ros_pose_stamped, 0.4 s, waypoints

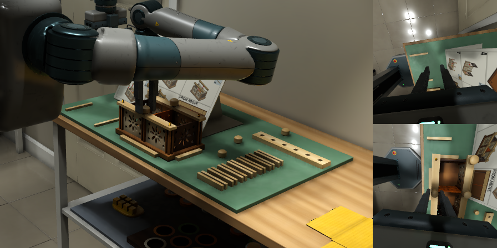R 423 -50 129, 0 0 -100, 99 -12 0, 31. L 516 265 165, 0 0 -100, 100 -1 0, 36. Camera -596 -1293 747, 64 67 -38, 74 -67 5
right_pose: {position: {x: 0.4227, y: -0.0501, z: 0.1289}, orientation: {x: 0.749, y: 0.662, z: -0.001, w: 0.002}}
right_gripper: {position: 0.0307}
left_pose: {position: {x: 0.5160, y: 0.2650, z: 0.1647}, orientation: {x: 0.709, y: 0.705, z: -0.001, w: 0.002}}
left_gripper: {position: 0.0358}

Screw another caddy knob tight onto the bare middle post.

right_pose: {position: {x: 0.4223, y: -0.0499, z: 0.1290}, orientation: {x: 0.736, y: 0.677, z: 0.000, w: 0.001}}
right_gripper: {position: 0.0000}
left_pose: {position: {x: 0.5160, y: 0.2651, z: 0.1648}, orientation: {x: 0.709, y: 0.705, z: -0.001, w: 0.002}}
